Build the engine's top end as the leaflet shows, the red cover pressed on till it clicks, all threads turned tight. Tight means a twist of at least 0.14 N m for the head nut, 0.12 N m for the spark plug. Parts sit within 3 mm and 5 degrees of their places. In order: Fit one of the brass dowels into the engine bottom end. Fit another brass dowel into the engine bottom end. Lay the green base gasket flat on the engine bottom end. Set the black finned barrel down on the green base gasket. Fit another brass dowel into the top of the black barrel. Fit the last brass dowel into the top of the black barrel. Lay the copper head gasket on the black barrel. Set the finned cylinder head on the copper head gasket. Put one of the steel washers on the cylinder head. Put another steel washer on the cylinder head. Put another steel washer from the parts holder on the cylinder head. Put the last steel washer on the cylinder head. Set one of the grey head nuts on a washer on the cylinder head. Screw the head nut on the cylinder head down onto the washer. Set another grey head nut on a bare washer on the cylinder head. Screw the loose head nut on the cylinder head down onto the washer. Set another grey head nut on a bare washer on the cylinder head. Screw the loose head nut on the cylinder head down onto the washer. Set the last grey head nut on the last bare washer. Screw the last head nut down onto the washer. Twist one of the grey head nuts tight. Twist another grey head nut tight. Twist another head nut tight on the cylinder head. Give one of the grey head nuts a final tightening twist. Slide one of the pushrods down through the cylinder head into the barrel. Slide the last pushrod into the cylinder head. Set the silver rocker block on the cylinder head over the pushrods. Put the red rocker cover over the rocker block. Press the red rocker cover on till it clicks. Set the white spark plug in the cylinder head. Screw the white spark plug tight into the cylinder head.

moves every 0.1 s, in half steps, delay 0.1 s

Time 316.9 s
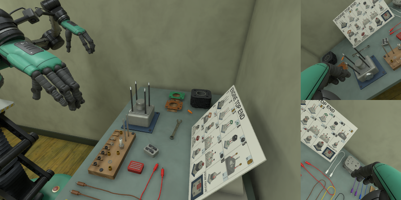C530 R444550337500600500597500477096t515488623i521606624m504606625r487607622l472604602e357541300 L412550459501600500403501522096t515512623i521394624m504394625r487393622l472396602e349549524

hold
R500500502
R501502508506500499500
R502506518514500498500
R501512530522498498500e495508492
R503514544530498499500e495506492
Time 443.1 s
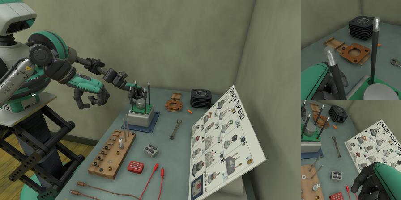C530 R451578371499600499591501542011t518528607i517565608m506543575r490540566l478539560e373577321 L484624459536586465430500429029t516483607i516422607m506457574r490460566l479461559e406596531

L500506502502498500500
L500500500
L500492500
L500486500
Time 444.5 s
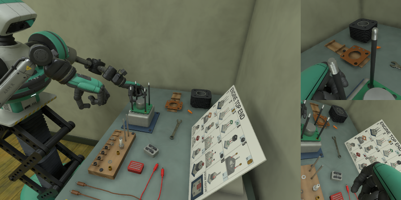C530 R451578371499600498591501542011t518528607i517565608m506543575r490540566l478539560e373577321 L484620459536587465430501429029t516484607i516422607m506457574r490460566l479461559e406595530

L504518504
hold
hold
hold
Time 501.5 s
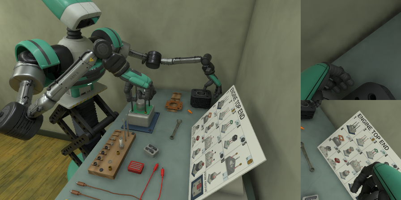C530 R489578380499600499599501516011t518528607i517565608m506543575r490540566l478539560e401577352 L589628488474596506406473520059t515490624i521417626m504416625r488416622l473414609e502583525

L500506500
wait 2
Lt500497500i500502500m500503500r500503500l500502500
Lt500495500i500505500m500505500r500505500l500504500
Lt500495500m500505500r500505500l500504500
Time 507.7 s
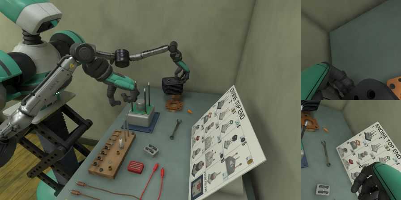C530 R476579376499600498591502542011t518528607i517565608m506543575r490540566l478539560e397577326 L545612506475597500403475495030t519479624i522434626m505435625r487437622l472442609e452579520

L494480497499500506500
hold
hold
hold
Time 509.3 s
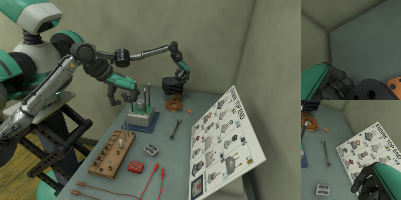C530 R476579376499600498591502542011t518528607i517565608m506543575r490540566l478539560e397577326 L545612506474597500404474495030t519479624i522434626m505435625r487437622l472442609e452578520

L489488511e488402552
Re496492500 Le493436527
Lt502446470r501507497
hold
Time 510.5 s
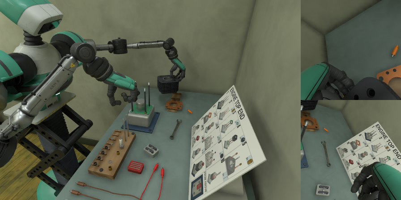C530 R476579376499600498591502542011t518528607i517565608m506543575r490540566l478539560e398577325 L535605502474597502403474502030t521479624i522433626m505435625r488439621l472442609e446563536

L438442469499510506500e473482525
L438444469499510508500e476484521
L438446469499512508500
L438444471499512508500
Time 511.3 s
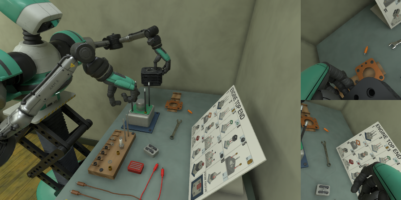C530 R476579376499600498591502542011t518528607i517565608m506543575r490540566l478539560e397576325 L510588490475597506405475517030t521479624i522433626m505435625r488439621l472442609e437558546

L440446468499510506500
L440446470499510506500
L440444470501508508500
L438444471501508508500
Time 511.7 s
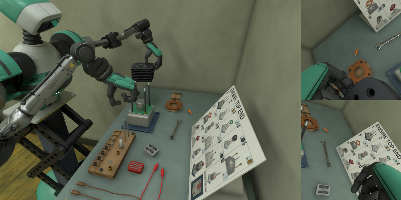C530 R476579376499600498591502542011t518528607i517565608m506543575r490540566l478539560e397576325 L498579484476597508406474524030t521479624i522433626m505435625r488439621l472442609e435556547

L440446468499508506500
L445450472499508506500
L455456477501508508500
L466464482501508508500
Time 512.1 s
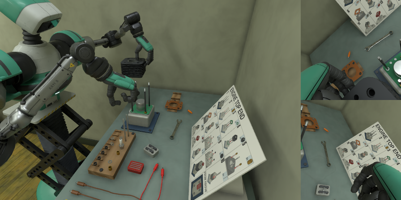C530 R476579376499600498591502542011t518528607i517565608m506543575r490540566l478539560e397576325 L486571478476597509408474529030t521479624i522433626m505435625r488439621l472442609e435554548

L481476490
hold
hold
hold
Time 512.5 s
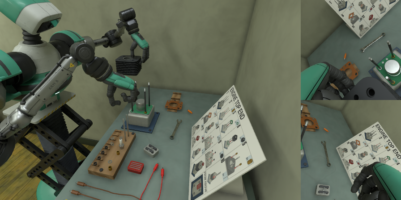C530 R476579376499600498591502542011t518528607i517565608m506543575r490540566l478539560e397576325 L481568476476596510409474533030t521479624i522433626m505435625r488439621l472442609e436553547

L510488479e522490481
L519488458501502506500
L526488443503504506500
L529488438
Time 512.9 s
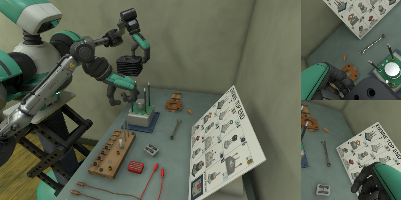C530 R476579376499600498591502542011t518528607i517565608m506543575r490540566l478539560e398577325 L484568471475596510410473534030t521479624i522433626m505435625r488439621l472442609e442552542

L528490441502502504500
L526490443500504504500
L526490443501504506500
L528490443501504506500
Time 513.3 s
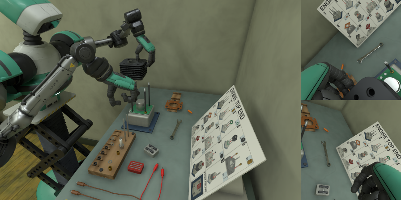C530 R476579375499600498591502542011t518528607i517565608m506543575r490540566l478539560e398577325 L489568460476596512410473535030t521479624i522433626m505435625r488439621l472442609e448551534

L528490441
L526490443502502504500
L519496456
L511500473500502504500
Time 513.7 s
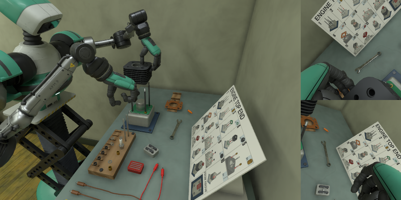C530 R476579376499600498591502542011t518528607i517565608m506543575r490540566l478539560e398577325 L496569448476596513411473537030t521479624i522433626m505435625r488439621l472442609e455551522

L503498490
hold
hold
L496486500503500506500
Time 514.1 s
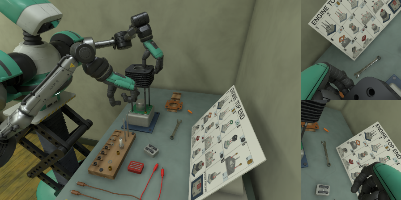C530 R476579376499600498591502542011t518528607i517565608m506543575r490540566l478539560e398577325 L498571444476596513411473538030t521479624i522433626m505435625r488439621l472442609e456551519

hold
hold
hold
L496488500503500506500
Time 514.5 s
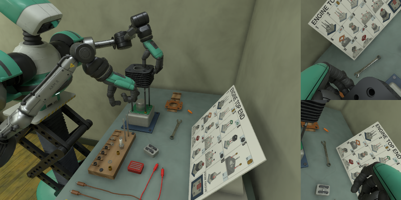C530 R476579375499600499591502542011t518528607i517565608m506543575r490540566l478539560e398577325 L498571444476596513412473538030t521479624i522433626m505435625r488439621l472442609e456551519

hold
L494490501
L494492501
L496496500
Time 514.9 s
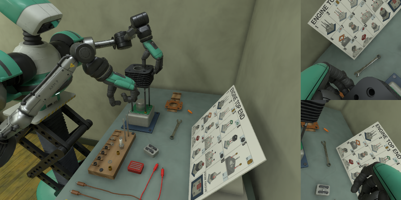C530 R476579375499600499591502542011t518528607i517565608m506543575r490540566l478539560e398577325 L497571444476596514412473538030t522479624i522433626m505435625r488439621l472442609e456551519

L498496500
L498496500
L496496500
L496496500
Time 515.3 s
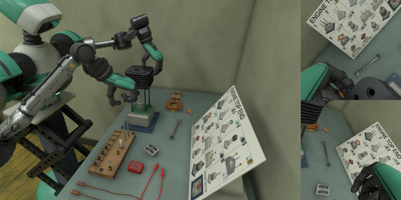C530 R476579375499600499591502542011t518528607i517565608m506543575r490540566l478539560e398577325 L497573445476596514412473538030t521479624i522433626m505435625r488439621l472442609e456552520

L496496500
L498496498
L498496498
hold
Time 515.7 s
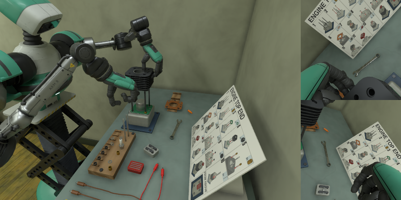C530 R476579376499600499591502542011t518528607i517565608m506543575r490540566l478539560e398577325 L497575444476596514412473538030t522479624i522433626m505435625r488439621l472442609e456553520

L496488500
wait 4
L494486501
hold
hold
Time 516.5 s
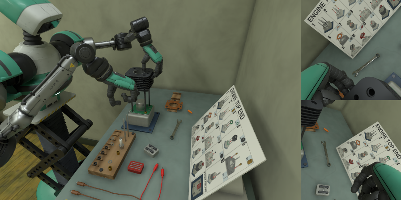C530 R476579376499600499591502542011t518528607i517565608m506543575r490540566l478539560e398577325 L497575445476596514412473538030t521479624i522433626m505435625r488439621l472442609e456553520

hold
L494504501503500506500
L494524501
L494540501
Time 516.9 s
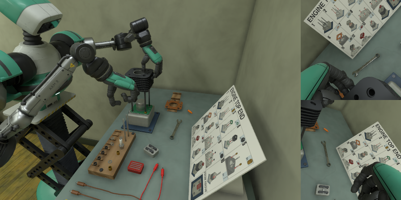C530 R476579375499600499591502542011t518528607i517565608m506543575r490540566l478539560e398577325 L497577444477596514412473538030t521479624i522433626m505435625r488439621l472442609e455554521

L494542503
L494542503e493516513
L494542503e493514511
L494540501e493516511
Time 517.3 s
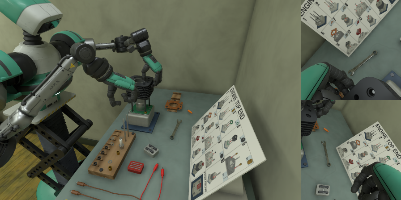C530 R476579375499600499591502542011t518528607i517565608m506543575r490540566l478539560e397577325 L497588444477596514411474538030t521478624i522433626m505435625r488439621l472442609e455558523

L494542501e495518509
L494544501e497518506
L494542501503500508500e495520509
L494534501e496516504
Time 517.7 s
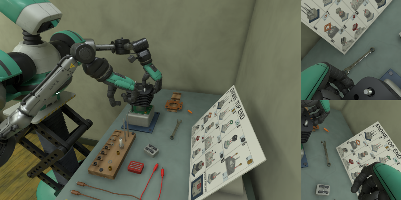C530 R476579375499600499591502542011t518528607i517565608m506543575r490540566l478539560e397576325 L497599444477596514411473538030t521478624i522433626m505435625r488439621l472442609e453561524

L494522501e496510504
L494506501e498504504
Le498500502
hold
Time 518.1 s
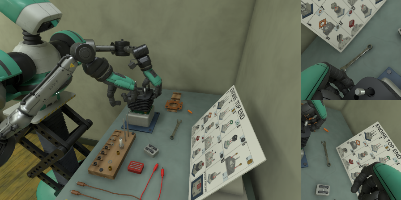C530 R476579375499600499591502542011t518528607i517565608m506543575r490540566l478539560e397576325 L497604444477596514412473538030t521478624i522433626m505435625r488439621l472442609e453564525

hold
hold
L494488501501500506500
hold
L494492501
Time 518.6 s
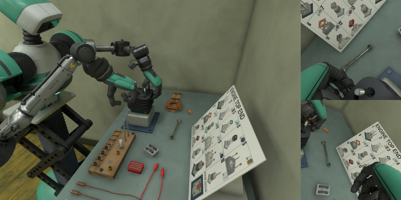C530 R476579375499600499591502542011t518528607i517565608m506543575r490540566l478539560e397576325 L497604444477596514412473538030t521478624i522433626m505435625r488439621l472442609e453564525

L494496501
L494500501
L494500503
L494500503
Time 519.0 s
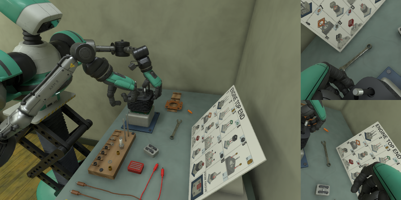C530 R476579375499600499591502542011t518528607i517565608m506543575r490540566l478539560e397576325 L497606444477596514412473538030t521478624i522433626m505435625r488439621l472442609e453565525

L494502503
L494506503
L496486500
hold
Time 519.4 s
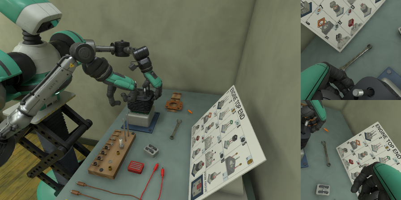C530 R476579376499600499591501542011t518528607i517565608m506543575r490540566l478539560e397576325 L497606444477596514412473538030t521478624i522433626m505435625r488439621l472442609e453565525

hold
hold
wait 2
L494490503
L494492503
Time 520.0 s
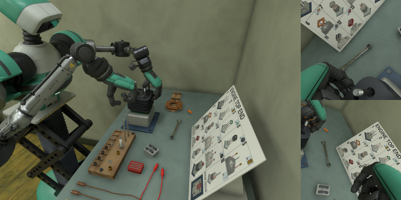C530 R476579375499600499591502542011t518528607i517565608m506543575r490540566l478539560e397576325 L497606444477596514412473538030t521478624i522433626m505434625r488439621l472442609e453565525

hold
L494494501
hold
L494494503
L494496503
L494496501
L496496498
hold
